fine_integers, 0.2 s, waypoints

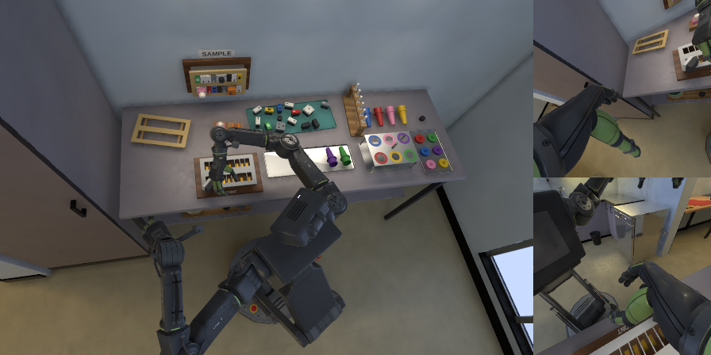R 369 30 160, -60 -19 -78, -30 95 0, 58, tips 15 10 124, 23 83 125, 7 83 125, -10 40 66, -21 39 59. L 294 354 309, 1 0 -100, -100 0 -1, 96, tips 15 12 123, 21 -106 124, 4 -106 125, -13 -107 122, -28 -104 102. Base. Camera -48 349 1377, 26 -35 -90, -63 -77 11
36905,3028,15980,3780,-24409,1324,5786,1515,1028,12395,2336,8317,12527,678,8311,12502,-971,4016,6590,-2124,3940,5941,29427,35364,30867,-22161,22159,-52,9600,1502,1198,12309,2111,-10564,12424,400,-10618,12530,-1256,-10691,12154,-2815,-10436,10223,0,0,0

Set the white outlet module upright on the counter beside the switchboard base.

37606,3369,15700,3764,-24330,1357,5787,1520,1037,12397,2330,8248,12526,675,8327,12505,-974,4016,6602,-2083,3959,5873,30244,35755,30501,-22225,22225,-6,9600,1501,1197,12309,2112,-10565,12424,400,-10618,12530,-1256,-10691,12154,-2816,-10436,10223,3672,2143,-13
